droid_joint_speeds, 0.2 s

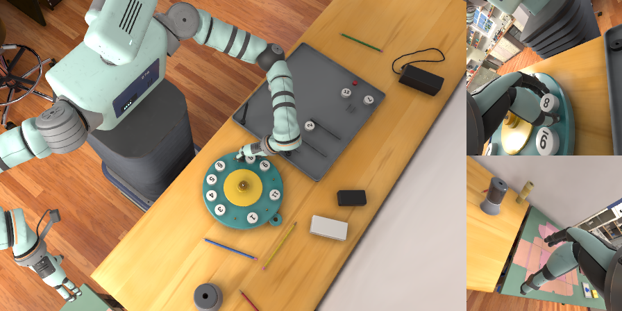R joints 126 141 -95 131 -121 88 -169, 361 -482 263, 1 0 -100, 94 -34 1, 81, tips 13 -10 103, 18 89 104, 3 90 105. L joints 69 44 -51 87 141 -111 -49, 475 110 41, 0 0 -100, 73 68 0, 42, tips 12 -12 105, 20 -65 105, 5 -67 105. Torso joints 157. Base. Camera 718 -310 1198, -23 31 -92, 79 61 1

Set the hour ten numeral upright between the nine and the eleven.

[0.00, 0.00, 0.01, 0.00, 0.00, 0.01, 0.00, 0.00, 0.000, 0.000, 0.000, 0.000, 0.000, 0.000, 0.000, 0.000, 0.000, -0.32, -0.31, 0.66, 0.00, -0.05, -0.72, 0.51, 0.49, 0.000, 0.000, 0.000, 0.000, 0.000, 0.000, 0.000, 0.000, 0.000, -0.002, 0.000, 0.000, 0.00]
